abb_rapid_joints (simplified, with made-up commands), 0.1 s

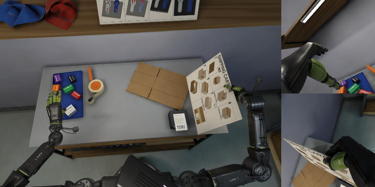R joints 71 85 -43 91 79 -78 113, 510 -528 353, 70 49 -52, 17 -82 -54, 0, tips 15 39 124, 21 51 126, 4 50 124, -12 49 122, -28 49 109. L joints 53 93 -68 124 -27 -40 113, 519 403 275, 82 7 -57, -57 -5 -82, 96, tips 15 12 123, 21 -106 124, 4 -106 125, -13 -107 122, -28 -104 102. Torso joints 457. Base. Camera 66 -8 1237, 44 -4 -90, -7 -100 1
T_ROB_R: MoveAbsJ [71.1,84.6,-42.8,90.5,78.9,-77.6,112.8], v10, fine, tool0;
T_ROB_R: g_MoveTo 0.0;
T_ROB_R: Set_thumb [14.9,38.7,124.1];
T_ROB_R: Set_index [20.8,51.4,126.0];
T_ROB_R: Set_middle [3.5,50.5,123.8];
T_ROB_R: Set_ring [-12.3,48.7,121.9];
T_ROB_R: Set_little [-28.0,48.9,109.2];
T_ROB_L: MoveAbsJ [53.3,92.7,-68.0,124.4,-26.6,-40.4,113.2], v10, fine, tool0;
T_ROB_L: g_MoveTo 96.0;
T_ROB_L: Set_thumb [15.1,12.0,123.1];
T_ROB_L: Set_index [21.1,-105.7,124.2];
T_ROB_L: Set_middle [4.0,-106.2,125.3];
T_ROB_L: Set_ring [-12.6,-106.9,121.6];
T_ROB_L: Set_little [-28.2,-104.4,102.2];
Set_torso [456.6];
Set_base [0.0,0.0,0.0];

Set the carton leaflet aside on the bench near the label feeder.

T_ROB_R: MoveAbsJ [70.5,85.9,-42.7,88.4,74.9,-77.8,117.4], v300, fine, tool0;
T_ROB_R: g_MoveTo 0.4;
T_ROB_R: Set_thumb [18.1,72.7,106.1];
T_ROB_R: Set_index [18.1,28.7,115.1];
T_ROB_R: Set_middle [4.5,45.2,120.6];
T_ROB_R: Set_ring [-10.8,41.8,118.6];
T_ROB_R: Set_little [-27.9,49.5,109.2];
